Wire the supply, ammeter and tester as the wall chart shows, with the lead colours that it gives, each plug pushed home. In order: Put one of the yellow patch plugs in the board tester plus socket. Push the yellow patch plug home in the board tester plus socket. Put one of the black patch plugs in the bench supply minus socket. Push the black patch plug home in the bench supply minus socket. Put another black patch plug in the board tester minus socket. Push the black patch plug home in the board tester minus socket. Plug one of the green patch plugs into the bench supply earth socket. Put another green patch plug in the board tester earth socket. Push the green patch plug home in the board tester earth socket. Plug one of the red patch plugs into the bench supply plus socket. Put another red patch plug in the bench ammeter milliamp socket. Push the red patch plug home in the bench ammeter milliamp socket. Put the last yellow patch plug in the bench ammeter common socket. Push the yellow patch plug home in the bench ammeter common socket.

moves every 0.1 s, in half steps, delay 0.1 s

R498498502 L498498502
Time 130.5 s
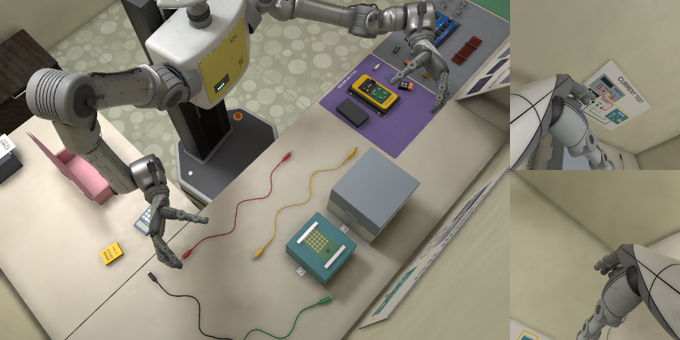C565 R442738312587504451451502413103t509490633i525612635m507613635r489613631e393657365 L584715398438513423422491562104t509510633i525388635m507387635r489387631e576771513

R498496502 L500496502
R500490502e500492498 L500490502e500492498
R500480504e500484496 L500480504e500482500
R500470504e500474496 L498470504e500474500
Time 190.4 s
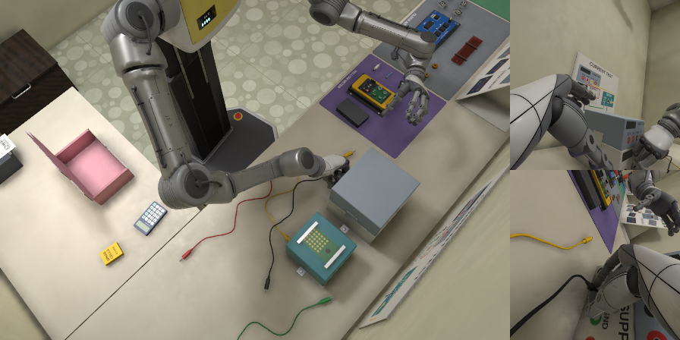C565 R545800374533588465574499568001t518541622i518568623m507549568r489547560e442714339 L587766415436530430462567564104t509510633i525388635m506387635r489387631e541746509

hold
Rt500499500i500501500
Ri500498500
R495500508491496491500i500497500
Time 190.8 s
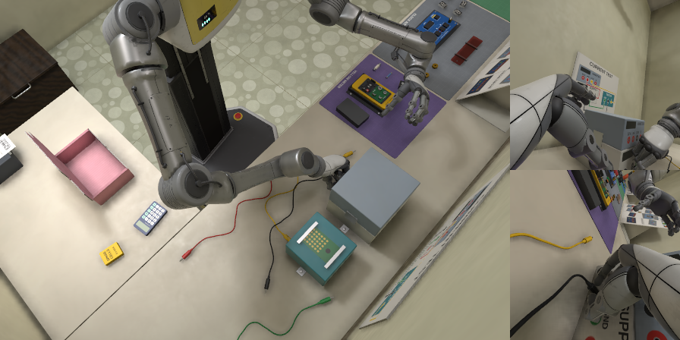C565 R545800374533588465574499568006t518538622i518571623m507549568r489547560e442714339 L587766415436530430462567564104t509510633i525388635m506387635r489387631e541746509

R493504513482492482500i500500501m500498512r500497511
R491504513483492484500t500504500i500498500m500498513
Ri501495500
Rt501505500
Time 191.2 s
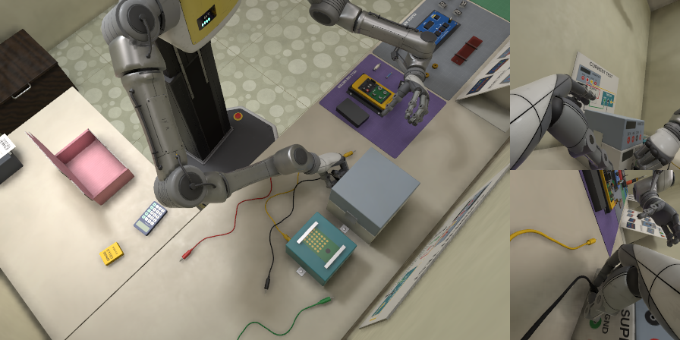C565 R544800375541581459571500571002t518539622i518569624m507546579r489544570e437721342 L587766415436530430462567564104t509510633i525388635m506387635r489387631e541746509

Rt500499500i501495500
Rt501508497i501494497m500500499r500500499
Rt502517492i503486492m500500497r500500497
Rt503526487i504479486m500500496
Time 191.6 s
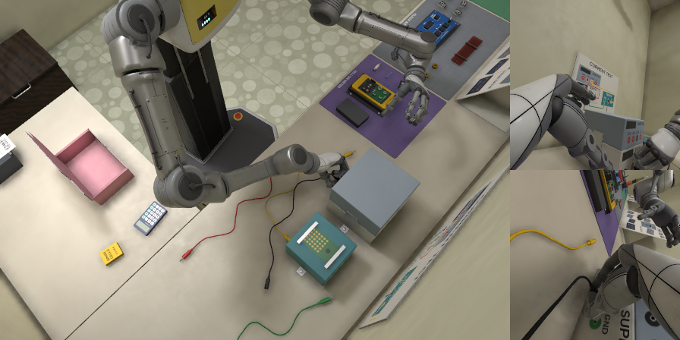C565 R544800375542581459570500571000t518540622i519565624m507547580r489544571e436721342 L587766415436530430462567564104t509510633i525388635m506387635r489387631e541746509

Rt503525488m500500496r500500497
R500498504t503525488i503479488m500500497r500500497
Rt503525488m500500497r500500497
Rt503525488m500500497r500501497
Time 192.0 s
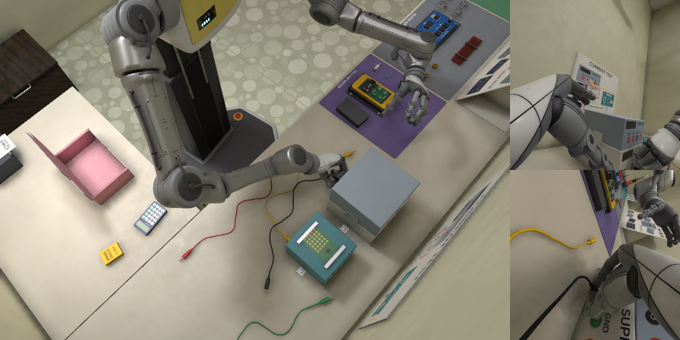C565 R544800375542581459571500571000t518541622i519564622m507547575r489544566e436721342 L587766415436530430462567564104t509510633i525388635m506387635r489387631e541746509

Rt503525487i504480489m500500497r500501497
Rt503525487m500500497r500501497
R500496502t503525487m500500497r500501497
R502494502t503525487m500501497
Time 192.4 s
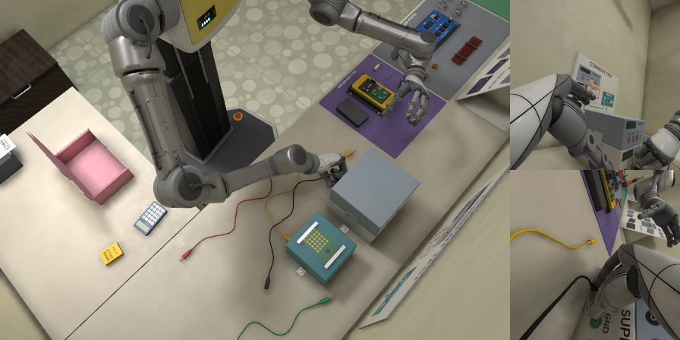C565 R544800375542581459571500571000t518541622i519564622m507547571r489545562e436721342 L587766415436530430462567564104t509510633i525388635m506387635r489387631e541746509

R506494499t503525487r500501498
R511494493t503525487m500501498
R515496487t503525487m500501499
R517496486t503525487
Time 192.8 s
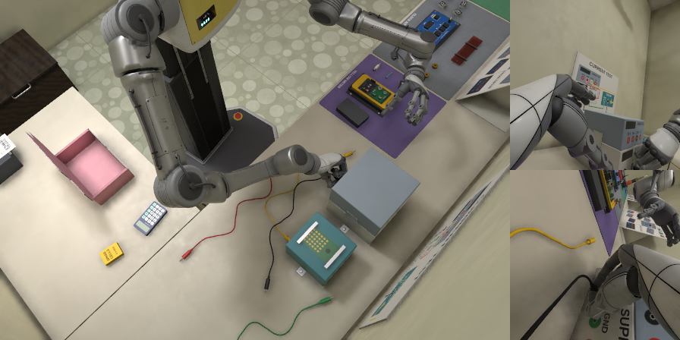C565 R545800375541581459571500571000t518541622i519564622m507548568r489546560e437721342 L587766415436530430462567564104t509510633i525388635m506387635r489387631e541746509

R515496485t503525488
Rt503525488
Rt503525488
Rt503525488
R511496493498500500500t503525488
Rt503525488
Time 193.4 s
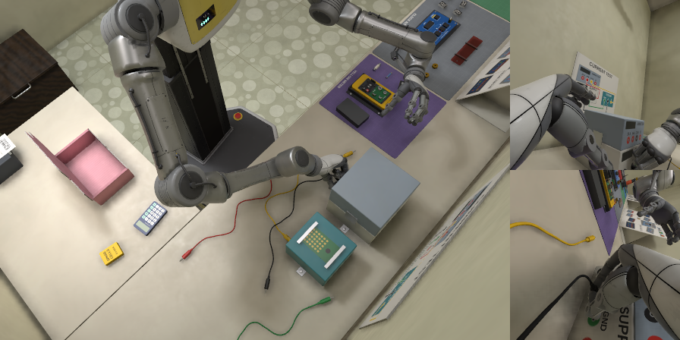C565 R546800374542581459570500571000t518541622i519564622m507549568r489546560e438720342 L587766415436530430462567564104t509510633i525388635m506387635r489387631e541746509

Rt503525488
R504496496t503525488
R500498502t503525488
R498498504t503525488i504479489
R496498504t502522490i503482491
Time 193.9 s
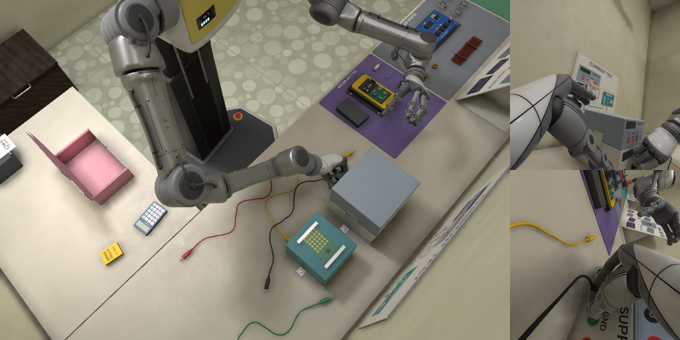C565 R546800374542581459570500571000t518541622i519564622m507549568r489546560e437721342 L587766415436530430462567564104t509510633i525388635m506387635r489387631e541746509

R498498504t501509497i502492497
Rt500499500i497500500
hold
Rt500499500i498500499
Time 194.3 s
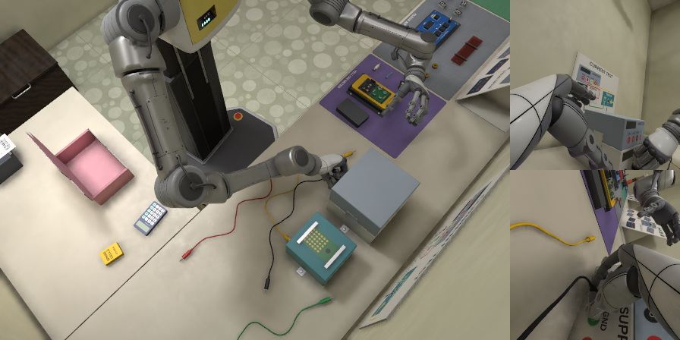C565 R545800374542581459571500571000t518540622i521564623m507549568r489546560e437721342 L587766415436530430462567564104t509510633i525388635m506387635r489387631e541746509

Ri500501499
Rt500499499i500502499
Rt499494499i499506499m500499502r500499502
Rt499492500i499506501m500499506r500499506
